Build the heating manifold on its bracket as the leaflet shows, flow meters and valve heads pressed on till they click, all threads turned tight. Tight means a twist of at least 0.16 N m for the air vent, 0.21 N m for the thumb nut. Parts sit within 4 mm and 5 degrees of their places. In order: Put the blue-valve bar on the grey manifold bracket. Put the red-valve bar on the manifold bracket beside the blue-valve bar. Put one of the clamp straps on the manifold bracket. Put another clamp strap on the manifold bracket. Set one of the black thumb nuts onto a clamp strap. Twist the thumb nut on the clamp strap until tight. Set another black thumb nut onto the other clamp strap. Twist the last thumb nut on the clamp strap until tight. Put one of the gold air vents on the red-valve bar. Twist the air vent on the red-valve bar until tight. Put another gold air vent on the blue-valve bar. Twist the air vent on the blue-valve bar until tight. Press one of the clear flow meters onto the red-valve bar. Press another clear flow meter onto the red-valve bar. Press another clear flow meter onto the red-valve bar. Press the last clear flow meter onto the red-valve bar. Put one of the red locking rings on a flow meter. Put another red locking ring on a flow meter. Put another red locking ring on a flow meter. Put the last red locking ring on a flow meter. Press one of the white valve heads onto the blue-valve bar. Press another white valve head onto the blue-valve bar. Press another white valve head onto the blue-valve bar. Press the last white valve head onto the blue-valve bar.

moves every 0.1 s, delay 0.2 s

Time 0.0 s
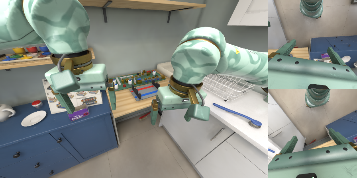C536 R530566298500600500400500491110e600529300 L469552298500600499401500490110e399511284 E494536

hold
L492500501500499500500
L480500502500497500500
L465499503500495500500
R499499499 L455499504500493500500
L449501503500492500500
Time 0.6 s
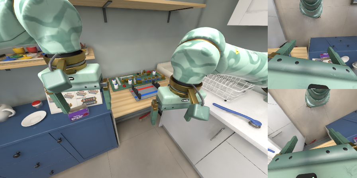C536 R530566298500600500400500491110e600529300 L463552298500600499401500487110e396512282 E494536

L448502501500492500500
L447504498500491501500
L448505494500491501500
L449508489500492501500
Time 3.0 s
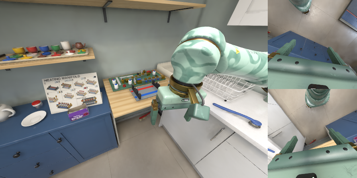C536 R530566298500600500400500491110e600529300 L380579255500600500419500442110e371535184 E494536

R500500499
R499501498498499501500
R497501496496498503500e502502499
R494502495495498504500e504502499
R492502493494498506500e503501498
R490503491491497507500e505503498
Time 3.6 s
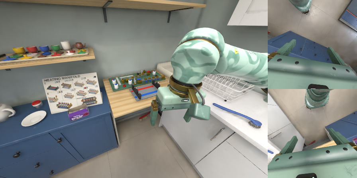C536 R529566297498600498401498489110e601529300 L380579255500600500419500442110e371535184 E494536

R488502489489496509500e505505498
R486501488488497511500e506508498
R483499486486498514500e506509497
R479496485484499516500e507509497
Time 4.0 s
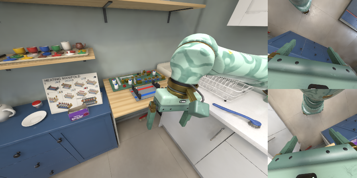C536 R525567294488598486402486486110e602531299 L380580255500600500419500442110e370535185 E494536

R476491486483501519500e509508495
R473487487482504521500e508509495
R471481491480507523500e509509494
R470476497479510524500e510512494
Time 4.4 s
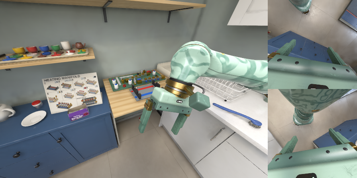C536 R517566288468588465408462489110e605534298 L380579255500600500419500442110e371535185 E494536

R470470505478514525500e510511493
R471466515477518525500e509510493
R473463528476523525500e510510492
R477463543475528525500e511511491
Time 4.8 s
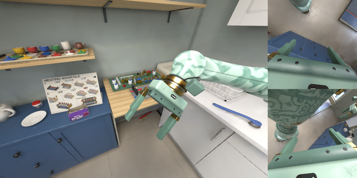C536 R504556287437559450426434516110e608538296 L380580255500600500419500442110e370535185 E494536

R485468558474532523500e512512490
R495476572474536520500e510512490
R506488584473539516500e511511489
R519503592472542512500e510511489
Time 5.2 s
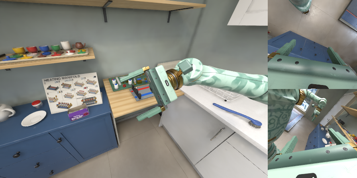C536 R495541303407516467466428561110e612541292 L380579255500600500419500442110e371535184 E494536

R533520596470545508500e511511488
R547539592468545503500e510510488
R559553587465545500500e510509488
R565552576462544503500e506507492
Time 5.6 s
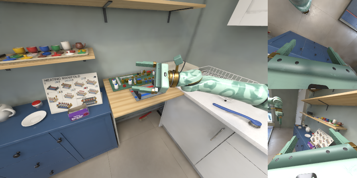C536 R502541339403494522522458588110e616546288 L380579255500600500419500442110e370535185 E494536

R568546568457544509500e502506497
R570535559457545516500e499503501
R568534544458544519500e497504503
R566534530460544520500e496504504
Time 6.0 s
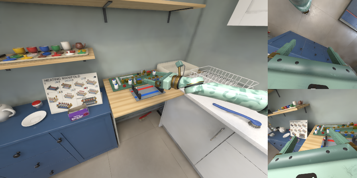C536 R528561373433516572574508567110e619549285 L380580255500600500419500442110e370535185 E494536

R562536516462543520500e495503505
R556535503465541518500e496504504
R551533493467540517500e496503504
R544532484468538515500e496503504
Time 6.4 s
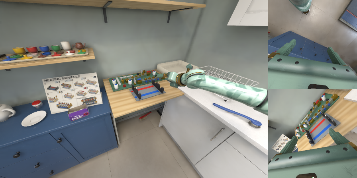C536 R555576386472550582585553497110e618550286 L380580255500600500419500442110e370535185 E494536

R536526478471534513500e496501504
R530522474473532511500e496502504
R525517473475529509500e496502504
R521514473477526507500e496502504
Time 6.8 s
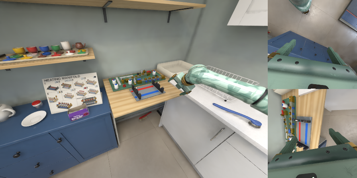C536 R573589381494579560553554434110e616551287 L380580255500600500419500442110e370535185 E494536

R517509473479523506500e496502504
R514506475481520504500e497502502
R511504477484517503500e497502503
R509502480486514502500e498502501
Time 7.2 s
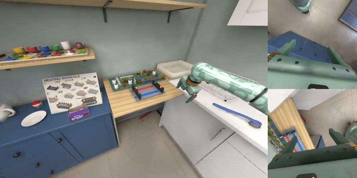C536 R582596369501595532517531406110e615552288 L380579255500600500419500442110e370535184 E494536

R508500483488512502500e498501502
R507500486490509501500e498501502
R505499489492507501500e498501502
R504499491494506500500e498501501
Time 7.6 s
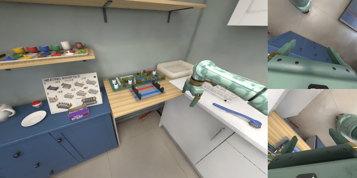C536 R586597361501599511495511401110e614553289 L380579255500600500419500442110e370535185 E494536

R503500493496504500500e499501501
R501500496497502500500
hold
R500499500
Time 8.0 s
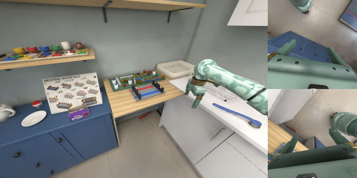C536 R588597357500600501487501401110e614553289 L380580255500600500419500442110e370535185 E494536

hold
hold
hold
B501499501
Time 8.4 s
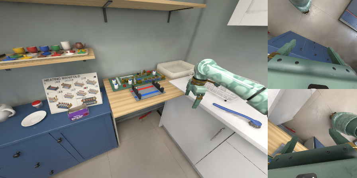C536 R588597356500600500486500401110e614553290 L380579255500600500419500442110e370535185 E494536

B504497503
B507494506
B510491509
B514488512
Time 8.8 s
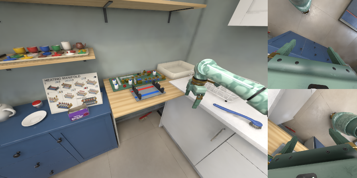C535 R588597357500600500486500401110e614553289 L380579255500600500419500442110e370535185 E494536

B517486514
B520484516
B523481519
B525479521
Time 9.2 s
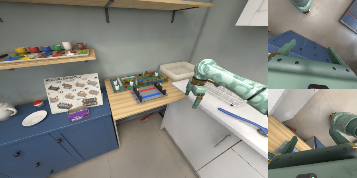C536 R588597356500600500486500401110e613553288 L380579255500600500419500442110e370535184 E494536

B527477523
B529476524
B532474527
B533474528
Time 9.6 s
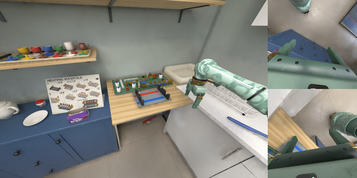C535 R588597357500600500486500401110e613553287 L380579255500600500419500442110e369535184 E494536

B534473529
B535472529
B536471529
B536470530
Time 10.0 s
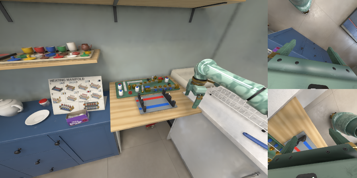C536 R588597356500600500486500401110e613553286 L380579255500600500419500442110e369535184 E494536

B535471529
B535471529
B534473528
B533473528
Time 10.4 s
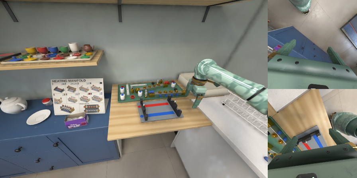C536 R588597356500600500486500401110e613553286 L380579255500600500419500442110e369535184 E494536

B532474527
B530476525
B528477523
B526479521
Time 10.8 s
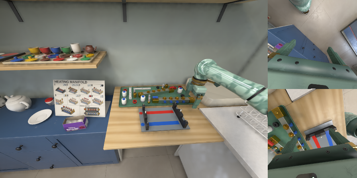C536 R588597356500600500486500401110e613553287 L380579255500600500419500442110e369535184 E494536

B523481519
B520483517
B517485515
B515488513
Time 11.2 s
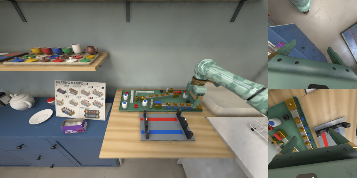C536 R588597356500600500486500401110e613553288 L380579255500600500419500442110e369535184 E494536

B511491510
B508493506
B504496503
hold
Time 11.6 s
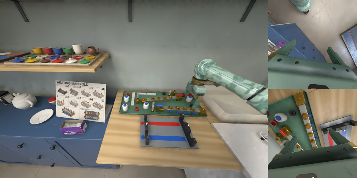C536 R588597356500600500486500401110e614553288 L380579255500600500419499442110e370535184 E494536

hold
hold
hold
hold
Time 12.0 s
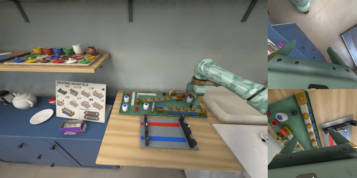C536 R588597356500600500486500401110e614553290 L380579255500600500419500442110e371535185 E494536

hold
hold
R495509504500499500493
R491519509
R490528510500499500493
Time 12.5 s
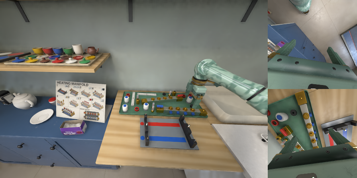C536 R588597356500600500486500401110e614553290 L380579255500600500419500442110e370535185 E494536

R492532508500499500500
R496533504500499500493
R499531501
R500531499501500500493
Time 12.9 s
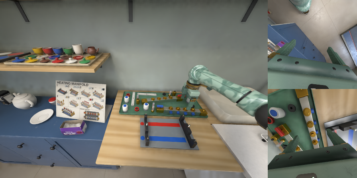C536 R585608360500600499488499401096e609558292 L380579255500600500419500442110e370535184 E494536

R500530499
R500527499501500500493
R500523500
R500513500500500500493
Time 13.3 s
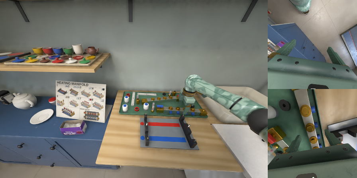C536 R584621361500600500488500401082e608564292 L380579255500600500419500442110e370535185 E494536

R500504500
R500502499500500500493
hold
R500502500500500500493
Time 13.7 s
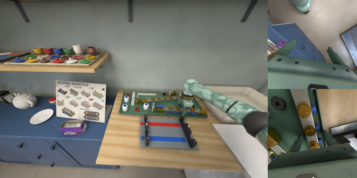C535 R584627361500600500488500401068e606567292 L380579255500600500419500442110e370535185 E494536

hold
R500501500500500500493
hold
R501502500501500500493
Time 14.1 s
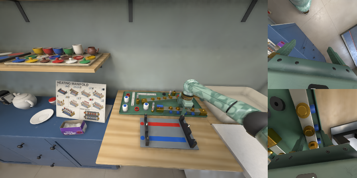C535 R584627361500600499488499401054e606567292 L380579255500600500419500442110e370535185 E494536

hold
R501502500500500500493
hold
R500499500501500500493
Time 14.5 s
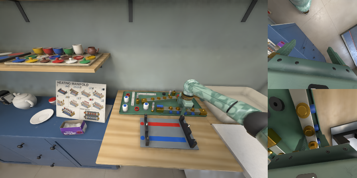C535 R584627361500600500488500401040e607567292 L380579255500600500419500442110e371535185 E494536

hold
R500499500500501500500
hold
R500499500500501500493
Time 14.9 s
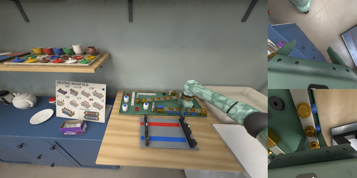C536 R584628361500600500489500401032e607567291 L380579255500600500419500442110e370535184 E494536

hold
hold
hold
hold
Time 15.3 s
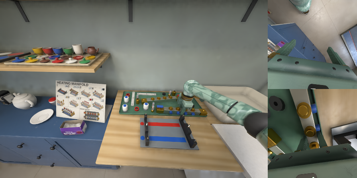C536 R584628361500600501488501401032e607567291 L380579255500600500419500442110e370535184 E494536

R500498499
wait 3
R500483499
R498467497
R492453491500500500500
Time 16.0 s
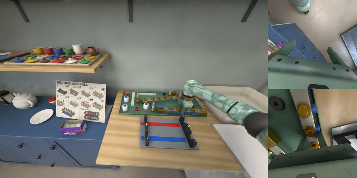C536 R584628360500600500489500401032e607567291 L380579255500600500419500442110e370535184 E494536

R484448482
R476456472
R470468464500499501500
R466480458500498501500
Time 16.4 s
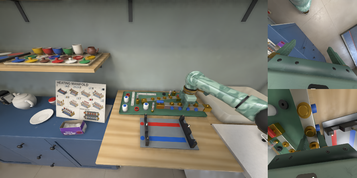C536 R580610355501600500488501401032e611561290 L380579255500600500419500442110e370535184 E494536

R464485456
R463487455499498501500
R463487455499498501500
R463488455
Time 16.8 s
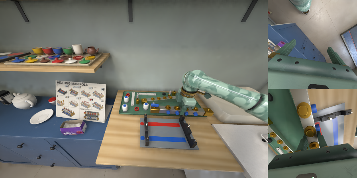C536 R566603338500600501489501401032e616556287 L380579255500600500419499442110e370535184 E494536

R463490455500498501500
R468499460
R473510467500498501500
R483519479
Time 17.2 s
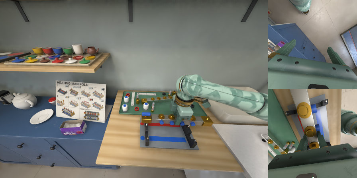C536 R551600321500600501491501400032e615554288 L380579255500600500419500442110e370535184 E494536

R492521490
R498513497
hold
R500497499
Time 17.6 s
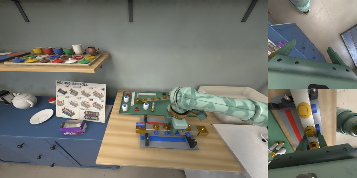C536 R545609313500600500492500400032e613558289 L380579255500600500419500442110e370535184 E494536

hold
hold
hold
R500503499
R500509498500499500500
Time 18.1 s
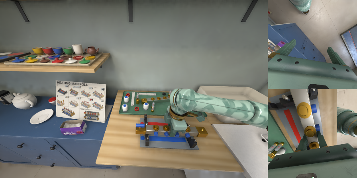C536 R545609313500600500492500400032e613559289 L380579255500600500419500442110e370535184 E494536

R500509498
R500506499
R500505499
R500505499
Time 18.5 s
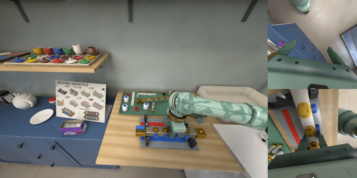C536 R545613313500600500493500400032e613561288 L380579255500600500419500442110e370535184 E494536

R500503500
hold
hold
hold
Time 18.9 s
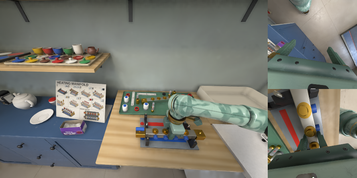C536 R545616313500600500493500400032e613563288 L380579255500600500419500442110e370535184 E494536

R499503499
R500509499
R500512499
R500510499
R500505500
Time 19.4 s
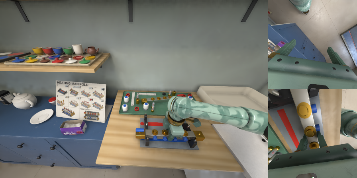C536 R545619313500600500493500400032e613564287 L380579255500600500419500442110e370535184 E494536

hold
hold
hold
R501502500499500499510
R501502500499500499507
